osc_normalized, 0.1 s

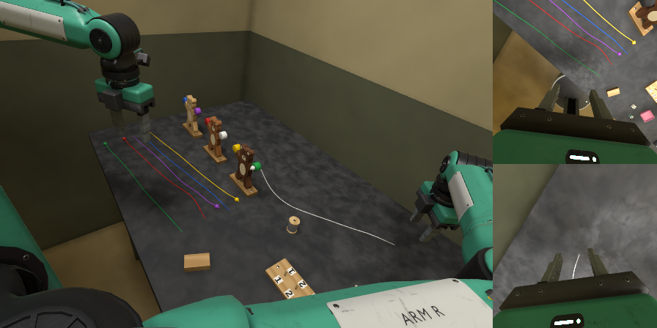R 683 -660 83, 10 -4 -99, -95 -30 -8, 51. L 497 61 250, 0 -1 -100, -1 -100 1, 60. Camera 81 -345 596, 76 23 -61, 35 -93 10

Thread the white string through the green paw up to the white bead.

[-0.003, 0.003, 0.106, -0.002, 0.008, 0.028, -0.09, 0.000, 0.000, 0.000, 0.000, 0.000, 0.000, -0.09]
